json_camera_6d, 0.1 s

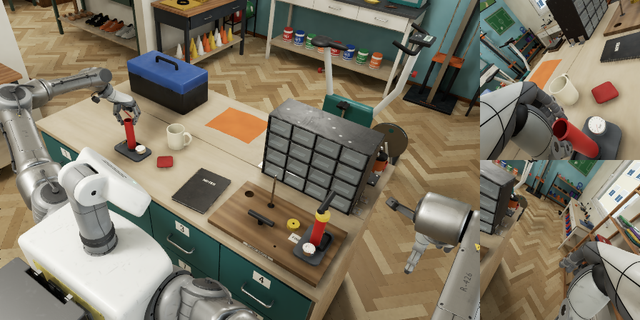R 415 212 820, -6 77 64, 81 -34 48, 104, tips 9 -10 133, 25 112 135, 7 113 135, -11 113 131. L -472 -162 1514, -7 76 64, -94 18 -30, 27, tips 15 -29 134, 26 -73 136, 6 -71 135, -11 -47 60. Base. Camera 1026, 6 -77 -64
{"right": {"position": [0.415, 0.212, 0.820], "rotation": [-0.587, -0.545, 0.599, 0.807, -0.336, 0.485], "gripper": 0.104, "thumb": [0.009, -0.010, 0.133], "index": [0.025, 0.112, 0.135], "middle": [0.007, 0.113, 0.135], "ring": [-0.011, 0.113, 0.131]}, "left": {"position": [-0.472, -0.162, 1.514], "rotation": [0.345, 0.623, -0.702, -0.936, 0.176, -0.304], "gripper": 0.027, "thumb": [0.015, -0.029, 0.134], "index": [0.026, -0.073, 0.136], "middle": [0.006, -0.071, 0.135], "ring": [-0.011, -0.047, 0.060]}, "base": [0.000, 0.000, 0.000]}

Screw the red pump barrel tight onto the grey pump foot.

{"right": {"position": [0.416, 0.213, 0.821], "rotation": [-0.586, -0.546, 0.598, 0.807, -0.335, 0.485], "gripper": 0.104, "thumb": [0.009, -0.010, 0.133], "index": [0.025, 0.112, 0.135], "middle": [0.007, 0.113, 0.135], "ring": [-0.011, 0.113, 0.131]}, "left": {"position": [-0.469, -0.160, 1.514], "rotation": [-0.035, 0.638, -0.769, -0.998, -0.068, -0.011], "gripper": 0.012, "thumb": [0.014, -0.057, 0.124], "index": [0.023, -0.057, 0.131], "middle": [0.006, -0.060, 0.130], "ring": [-0.011, -0.046, 0.060]}, "base": [0.000, 0.000, 0.001]}
